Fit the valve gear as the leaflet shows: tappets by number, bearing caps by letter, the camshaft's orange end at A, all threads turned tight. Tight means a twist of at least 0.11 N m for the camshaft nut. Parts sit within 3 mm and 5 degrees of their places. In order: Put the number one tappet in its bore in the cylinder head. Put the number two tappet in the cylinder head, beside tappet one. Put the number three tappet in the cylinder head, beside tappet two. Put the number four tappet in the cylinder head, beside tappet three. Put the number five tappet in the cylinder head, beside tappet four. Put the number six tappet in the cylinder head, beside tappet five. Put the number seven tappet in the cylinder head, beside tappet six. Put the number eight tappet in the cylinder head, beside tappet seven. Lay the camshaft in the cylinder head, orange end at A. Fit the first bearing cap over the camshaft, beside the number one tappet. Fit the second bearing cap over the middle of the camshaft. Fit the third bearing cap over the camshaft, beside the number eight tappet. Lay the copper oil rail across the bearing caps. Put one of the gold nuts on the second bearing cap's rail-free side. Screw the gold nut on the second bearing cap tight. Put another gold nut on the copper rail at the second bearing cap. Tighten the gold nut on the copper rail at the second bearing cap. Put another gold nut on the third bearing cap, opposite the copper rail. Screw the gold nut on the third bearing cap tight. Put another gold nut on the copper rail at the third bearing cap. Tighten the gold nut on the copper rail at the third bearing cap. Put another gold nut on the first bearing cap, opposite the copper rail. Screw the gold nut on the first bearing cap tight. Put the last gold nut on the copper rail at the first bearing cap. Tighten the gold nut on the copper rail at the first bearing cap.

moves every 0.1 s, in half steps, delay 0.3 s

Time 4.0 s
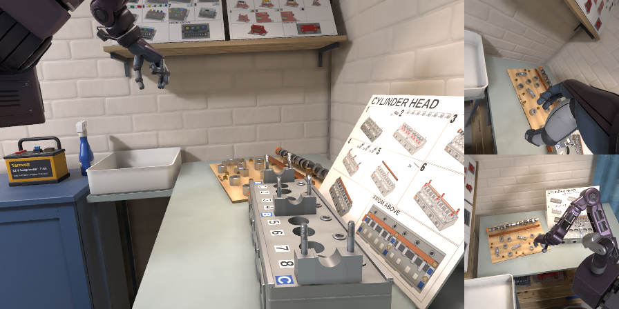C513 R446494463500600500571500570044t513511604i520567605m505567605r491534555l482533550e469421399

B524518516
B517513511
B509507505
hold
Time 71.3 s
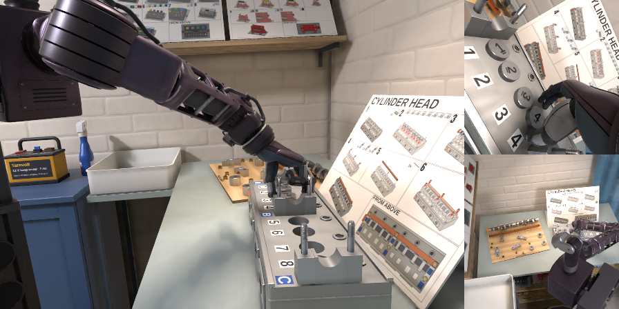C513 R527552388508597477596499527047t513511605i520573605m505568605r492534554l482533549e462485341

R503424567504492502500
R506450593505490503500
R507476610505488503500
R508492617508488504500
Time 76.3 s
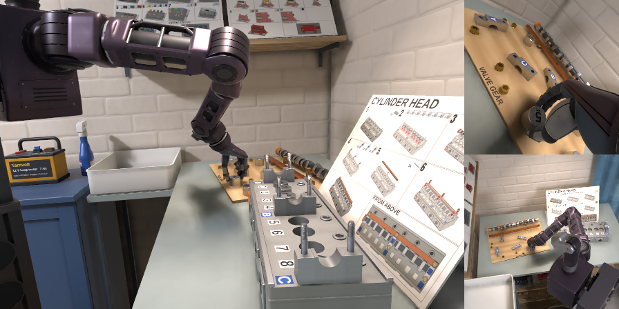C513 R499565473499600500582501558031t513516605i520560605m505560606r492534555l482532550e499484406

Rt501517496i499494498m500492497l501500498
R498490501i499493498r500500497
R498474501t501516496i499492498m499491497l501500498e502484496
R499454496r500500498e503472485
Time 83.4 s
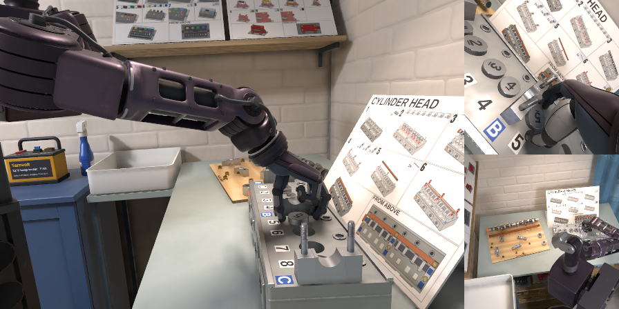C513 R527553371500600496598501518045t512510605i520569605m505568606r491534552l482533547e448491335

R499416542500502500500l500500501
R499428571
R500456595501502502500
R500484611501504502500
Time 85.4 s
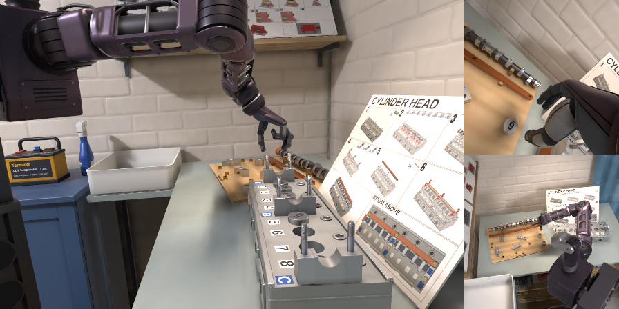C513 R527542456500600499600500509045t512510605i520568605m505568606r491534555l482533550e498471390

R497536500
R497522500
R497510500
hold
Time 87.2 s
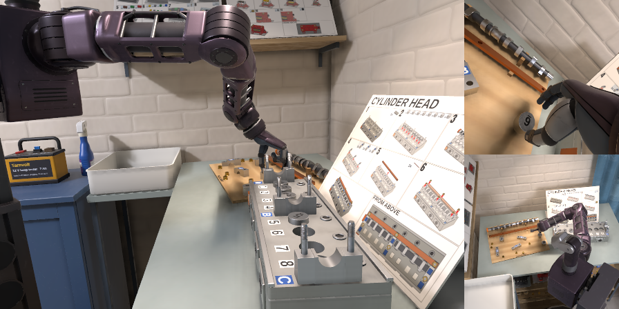C513 R527557457500600500600500509045t512510605i520568605m505568606r491534555l482533550e499477397

R497524500
R497518500
R498512501
hold
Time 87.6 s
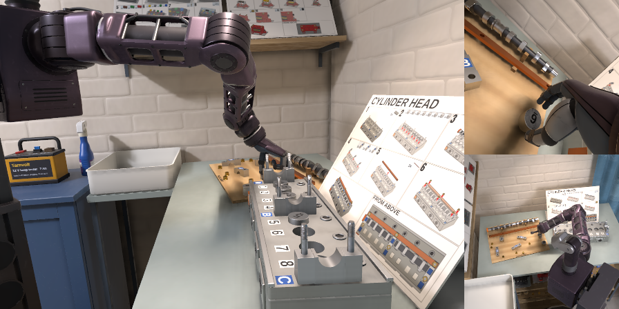C513 R527562457500600500600500509045t512510605i520568605m505568606r491534555l482533550e499480399

hold
R497498500
hold
hold
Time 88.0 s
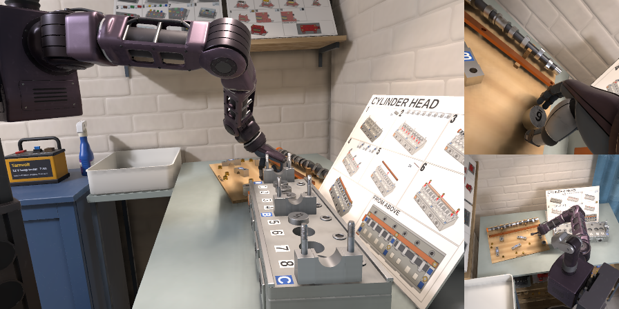C513 R527565457500600500600500509045t512510605i520568605m505568606r491534555l482533550e499481400

Rt500505500i500495500m500494500
hold
Ri500495500
Rt500505500i500495500m500494500
Ri500495500m500494500
Rt500505500i500496500m500494500
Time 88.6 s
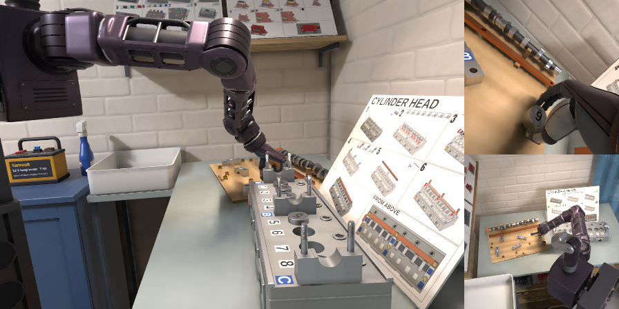C513 R527565457500600500600500509037t512514605i520564605m505563606r491534555l482533550e499481400

Rt500501499i499500500m500498499
Rt501507499i499498500m500497499
Rt501513497i499496499m500494497r500500498l501500498
Rt501517496i499493498m500492497
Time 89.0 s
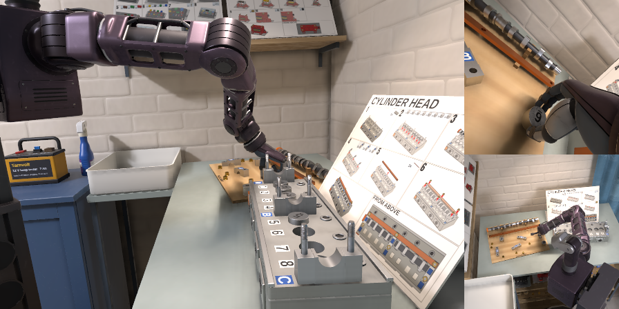C513 R527565457500600500600500509031t512516605i520560605m505559606r491534555l482533550e499481400

R497488500r500500498
R497472500i500493498m500491497r500500498l501500498
R498448501r500500498
R498428501r500500498l500500498e500464474
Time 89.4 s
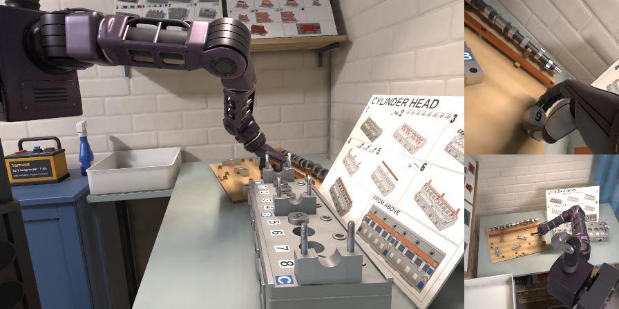C513 R527565457500600500600500509029t513518604i520559605m505559605r491534554l482533548e499481400

R499408498e499456470
R499396493i499493499r500500498l500500498
R505394478
R514402455
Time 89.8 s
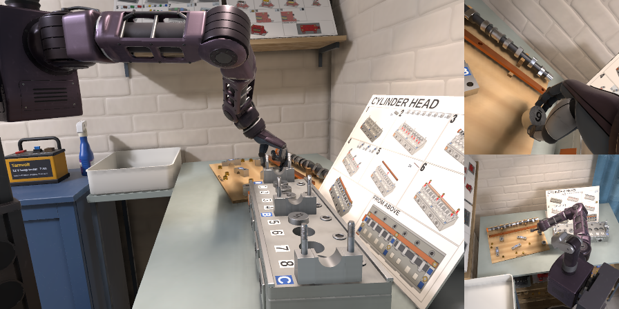C513 R527554457500600500600500509029t513518604i521559605m506559605r491534551l483533546e499477396

R524426429r500501498l500501498
R532454409
R534472397
R536480393
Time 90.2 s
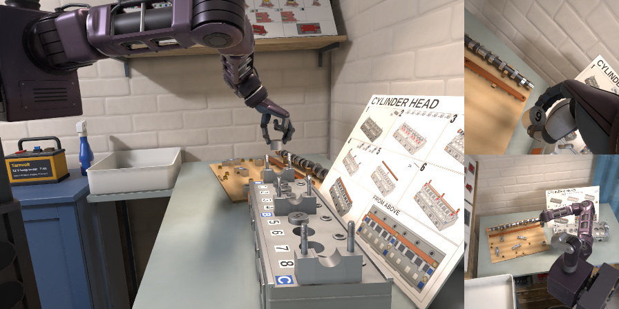C513 R530533450500600500600500509029t513518604i521559605m506559605r492534550l482533545e497470385

R536484393r500501499l500501500
R533484392
R524486390
R510490389e438534434
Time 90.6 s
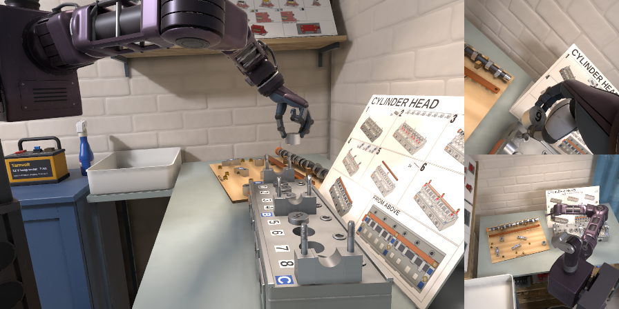C513 R537528429500600500600500509029t513518604i521559605m506559605r492535548l482534543e489472366

R494492389e428542435
R478494388
R467498393
R461500392
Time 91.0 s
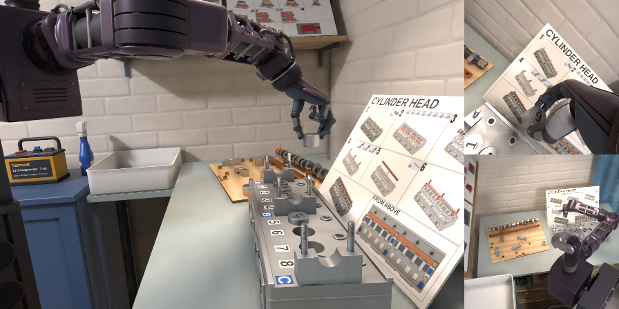C513 R542525406500600500600500509028t513518604i521559605m506559605r492536548l482535543e477478352

R461500395
R461504395e418522463
R464518403e426522473
R468542417e435520481
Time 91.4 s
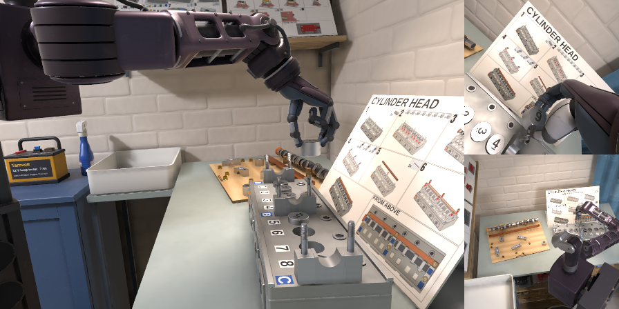C513 R535525383500600500600500509028t513518604i521559605m506559605r492536548l482535543e460485340

R477562441498498501500e456516490
R486572467e476522499
R495568488e490524503
R497562500
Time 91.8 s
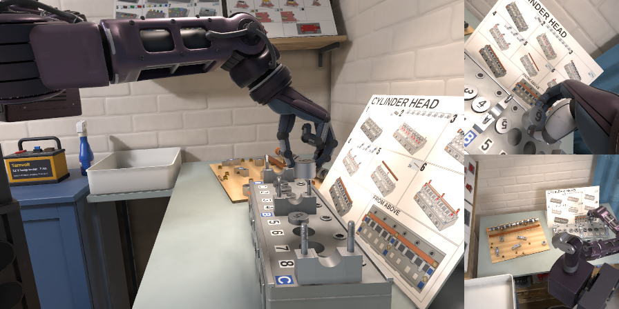C513 R528531364500600500600500509028t513518604i521559605m506559605r492536548l482535543e445489334

R500548503
R500534503
R500522503
hold
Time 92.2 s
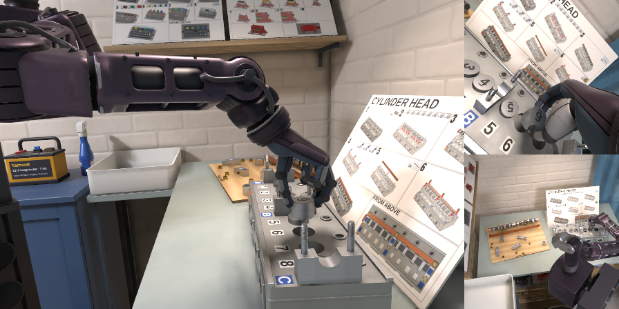C513 R527545360500600500599500510028t513518604i521559605m506559605r492536548l482535543e441493334

hold
hold
hold
hold
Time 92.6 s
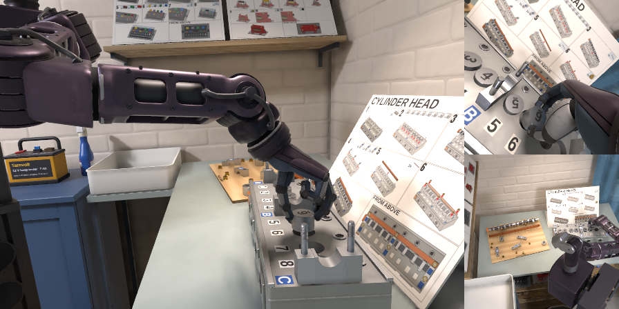C513 R527549360500600500599500510028t513518604i521559605m506559605r492536548l482535543e441495334

R501500504
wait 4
R498500504
R499502506498502501500
R499506506
R500510503
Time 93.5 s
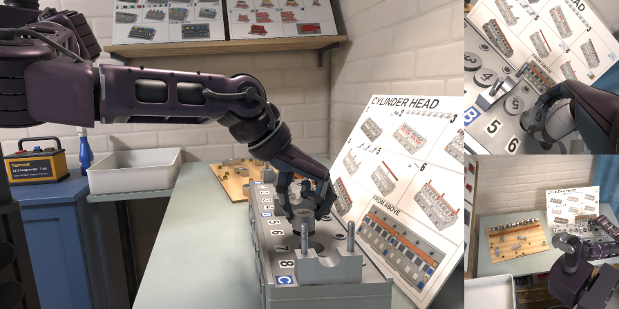C513 R527549361500600500599500510028t513518604i521559605m506559605r492536548l482535543e442495335

R500512503
R500510503
R500510503
R498510501
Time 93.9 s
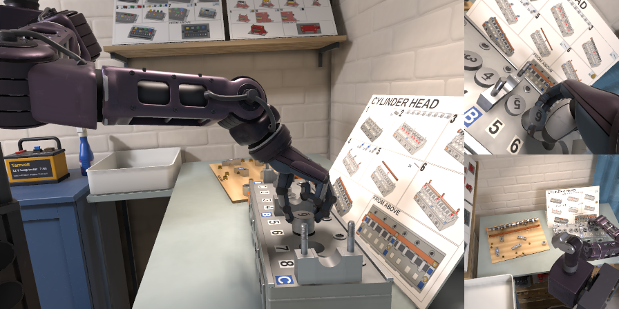C513 R527550361499600499600501509028t513518604i521559605m506559605r492536548l482535543e442495335

R498512501t503515497l500501499
R500510503
hold
R498500504
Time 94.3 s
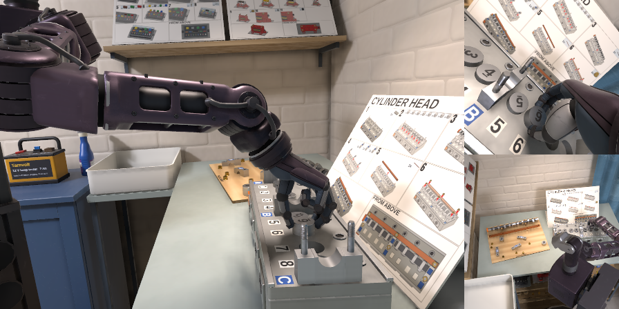C513 R527553361499600499600501509028t512518604i521559605m506559605r492536548l482535543e443496335

hold
hold
Rt501510498i499495499m499495499
Rt500502500i500499500m500499500
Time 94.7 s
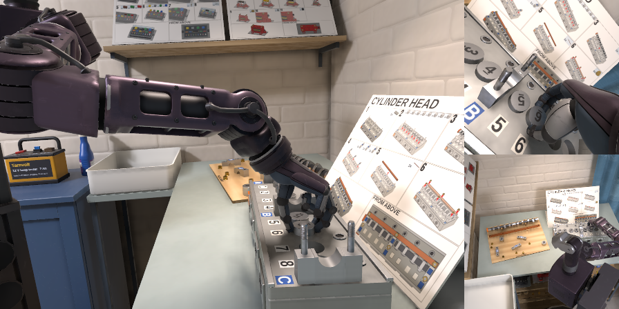C513 R527554361499600499600501509029t513518604i521559605m506559605r492536547l481535542e443497335

Rt500498500i500502500m500502500
Rt500496500i500504500m501504500
Rt500494500i500507500m500507500r500500501l500500501
Rt500494500i500507500m500508500l500499503
Rt500497500m500508500r500498505l501497503
Rr500499504l500499503
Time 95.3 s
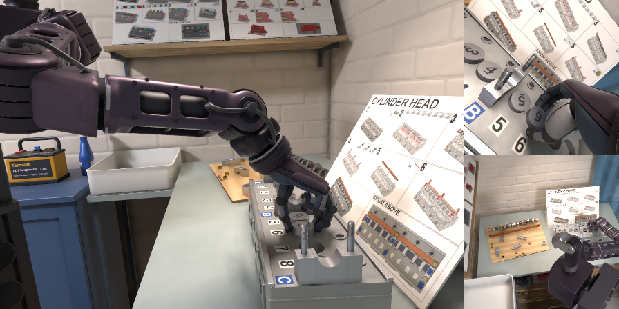C513 R527554361499600499600501509033t513516605i520561605m506561605r492536547l481535542e443497335

R500494503m500504500r500499502l501498503
R500478503r500500502e499498498
R500456503m499499500l501499502e497492497
R498434504i499500500m500497500
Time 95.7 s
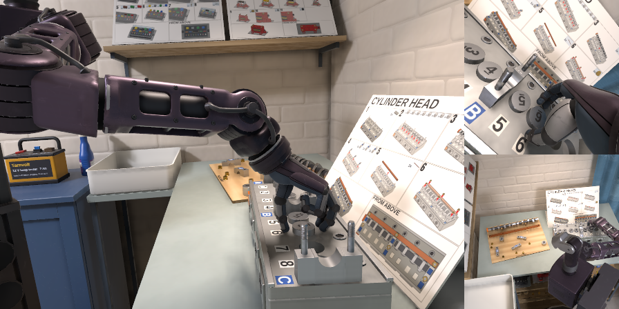C513 R527554361499600499600501509045t513511605i521568605m506569605r492534551l482533546e443497335

R500418516r500500502l500500501
R499414540500496500500m500498500l500500501
R497424569500492500500r500500502l500500501
R496454596500490500500e539490510
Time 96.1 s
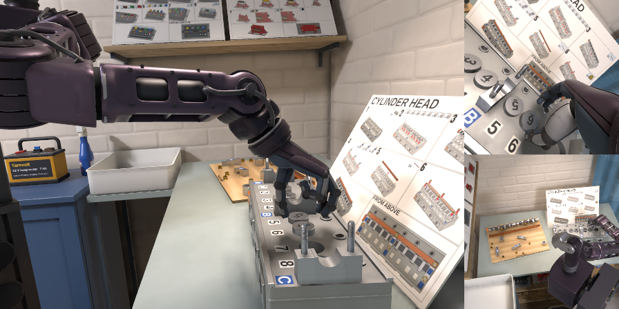C513 R527546361499600499600501509045t513511605i520568605m505570605r492534553l482532548e442494334

R496480612500490500500l500500501e551498518
R495494618500490500500e560496523
R495498620500490500500e567492528
R494500619500490500500
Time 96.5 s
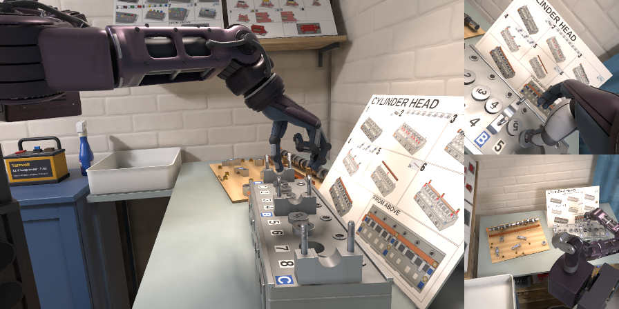C513 R526531374500600499599500514045t513511605i520568605m505568605r492534555l482532549e447489334

R494500619500490500500
R494500616500488500500
R494500619500488500500
R494500619501490502500
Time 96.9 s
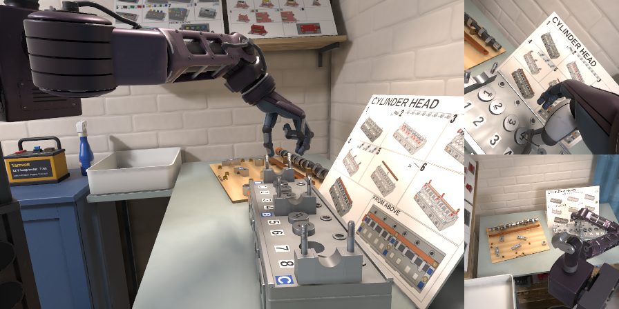C513 R526531398500600499598500520045t513511605i520568605m505568605r492534555l482532550e460488340

R494502619503490500500
R493500617502490499500
R491500618502490499500
R493500617500490500500
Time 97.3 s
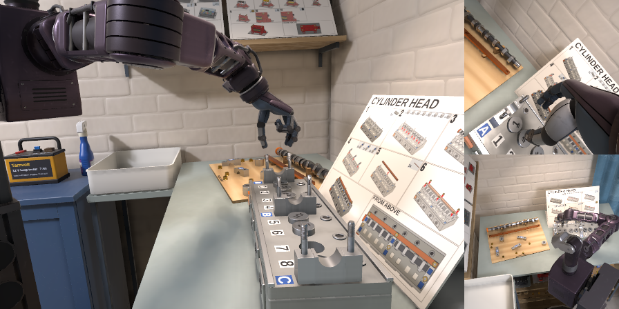C513 R525531422500600499596501528045t513511605i520568605m505568605r492534555l482532550e478479352

R494500619500488500500
R494500619500488500500
R493500617503490500500
R491498616502490499500
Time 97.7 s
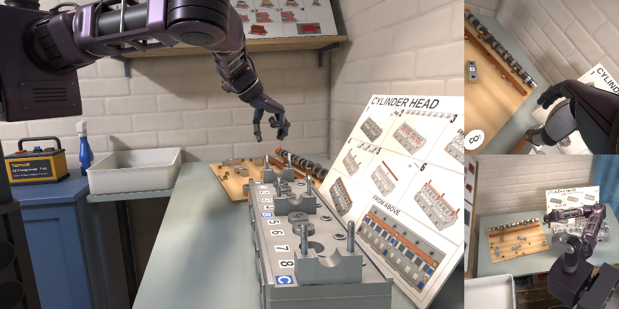C513 R524531446500600499594500535045t513511605i520568605m505568605r492534555l482532550e492470373

R491498616502490499500
R493500617502490499500e503488608
R493500617502490499500
R494498616502488499500
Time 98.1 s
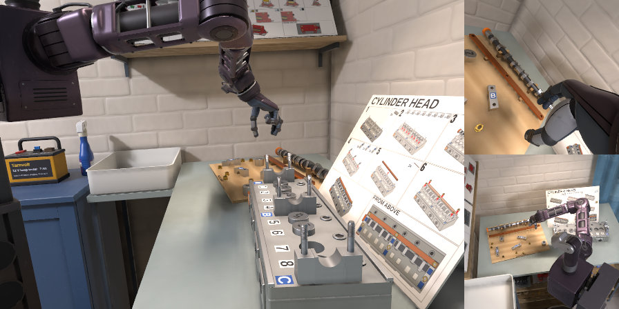C513 R523532470500600499591501542045t513511605i520568605m505568605r492534555l482532550e499466396

R494498613502488499500
R493498609502490499500
R493498602502492499500
R494498590502492499500
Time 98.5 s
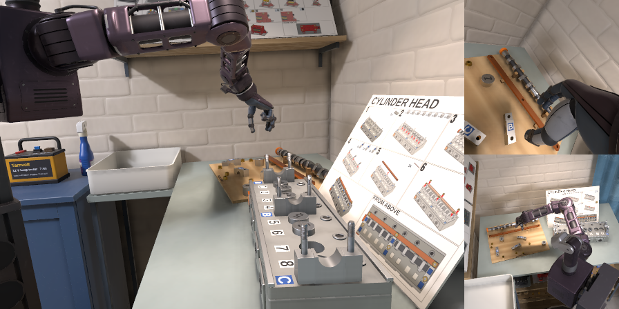C513 R521532495500600499587501548045t513511605i520568605m505568605r492534555l482532550e498465419

R495498579502492499500
R496498565502494499500
R498498551502496499500e471510550
R499498540502496499500
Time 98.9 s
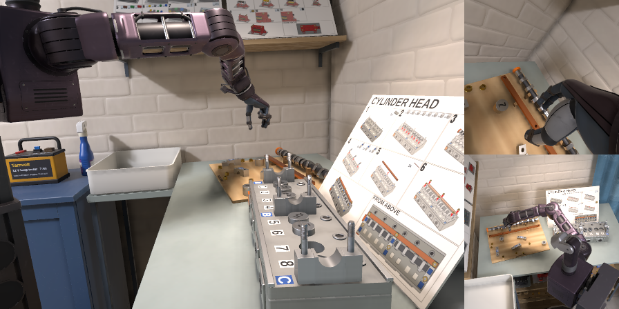C513 R520532516499600500584501554045t513511605i520568605m505568605r492534555l482532550e493468438

R499498527
R497500513
hold
hold
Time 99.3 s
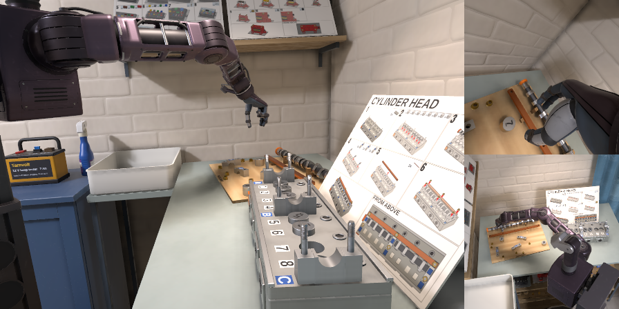C513 R520532528499600500582501557045t513511605i520568605m505568605r492534555l482532550e486471450

hold
hold
hold
R495496497
hold
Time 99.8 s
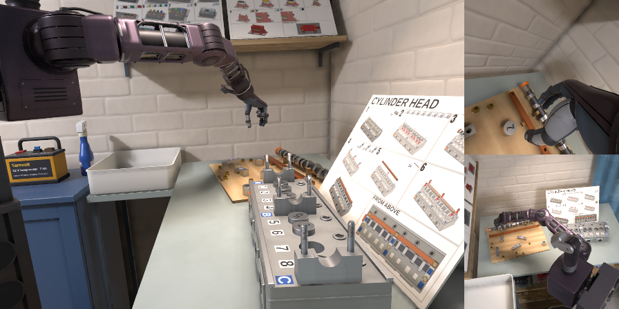C513 R520532530500600500582500558045t513511605i520568605m505568605r492534555l482532550e485472451

hold
hold
hold
R497504500e500508500
R497518500e500520503
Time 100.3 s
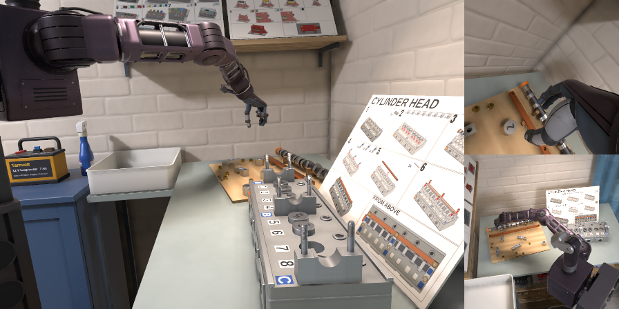C513 R520532529500600500582500557045t513511605i520568605m505568605r492534555l482532550e486471451

R499534498e498532501
R497548500e498544501
R497554500e498552501
R497550500e498552501
R497548500e500550500
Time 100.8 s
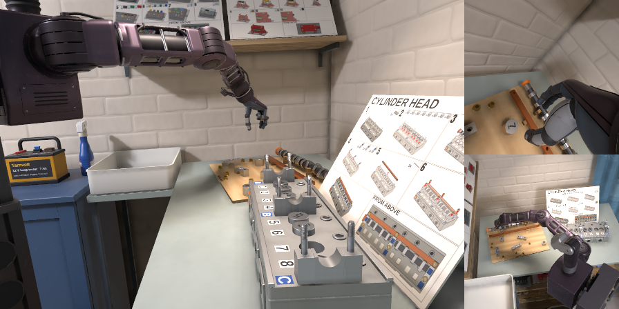C513 R520536529500600500582500558045t513511605i520568605m505568605r492534555l482532550e486475451

R497540500e500546500
R497540500e500544500
R497532500e500538500
R497518500e501526502
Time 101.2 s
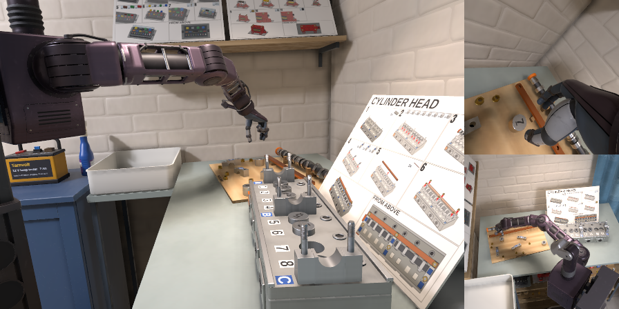C513 R520547529500600500582500558045t513511605i520568605m505568605r492534555l482532550e485485451

hold
hold
hold
hold
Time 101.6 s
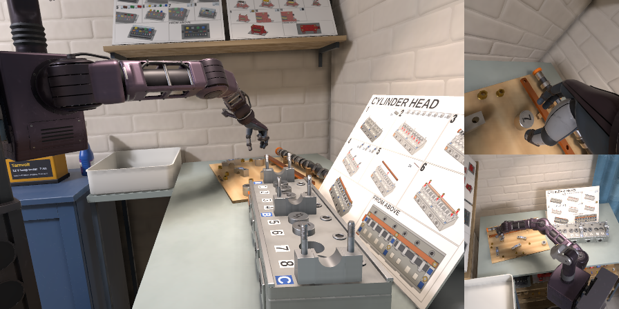C513 R520554529500600500582500558045t513511605i520568605m505568605r492534555l482532550e486493451

R501508502
R505514503
R508516506
R508518506499500498500
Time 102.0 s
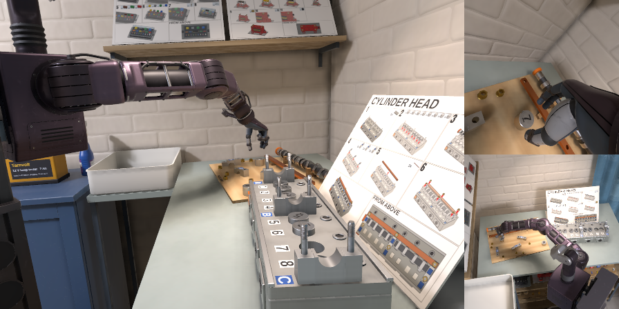C513 R520554529500600500582500558045t513511605i520568605m505568605r492534555l482532550e486493451

R504524505
R498530501
R497532500
R499532498
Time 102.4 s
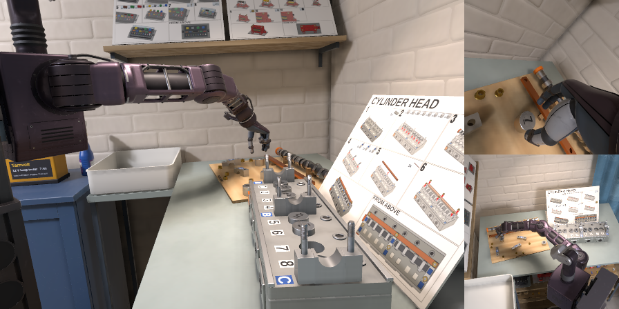C513 R522557530500600500582500557045t513511605i520568605m505568605r492534555l482532550e484496453

R497524500
R497514500
hold
hold
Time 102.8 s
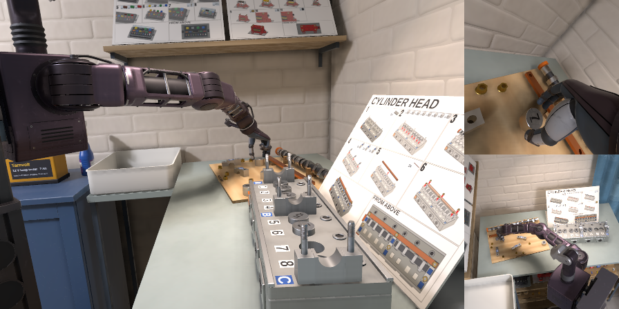C513 R522564530500600500582500558045t513511605i520568605m505568605r492534555l482532550e482501455

hold
Rt500505500i500495500m500495500
hold
Ri500495500m500495500
Rt499504500i500495500m500495500
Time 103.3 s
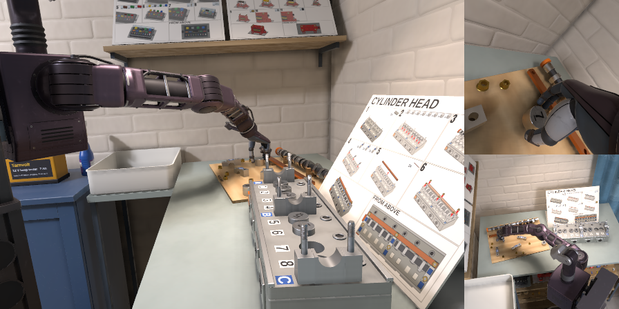C513 R522566530500600500582500558045t513511605i520568605m505568605r492534555l482532550e482502455

Rt499504500i500495500m500495500
Rt500504500i500495500m500495500
Rt500500499i500499500m500499500
Rt501506499i500498500m500497499l500501500
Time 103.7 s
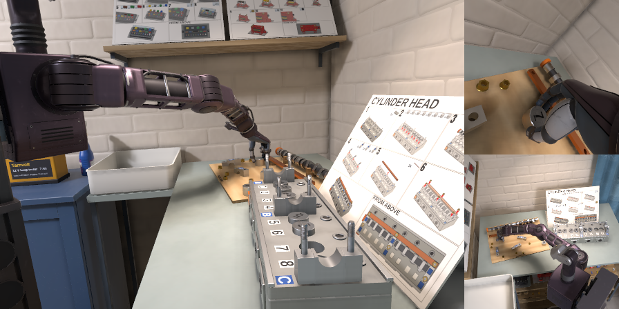C513 R522566530500600500582500558034t513516605i520562605m505562605r492534555l482532550e482502455

Rt501512498i500495499m500495498r500500497l501501498
Rt501516496i499493498m500493497
R497490500t501515497
R497472500t501516496i499492498m500492497r500500498l500500498
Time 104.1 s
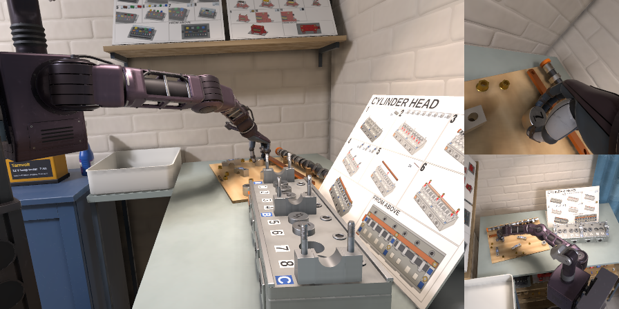C513 R522566530500600500582500558031t513516604i520560606m505560606r492534555l482532550e482502455

R496448498m500492498r500500498l500500498
R496428495r500500498
R499414483500502500500r500500498l500500498
R500408462500504500500e530430455
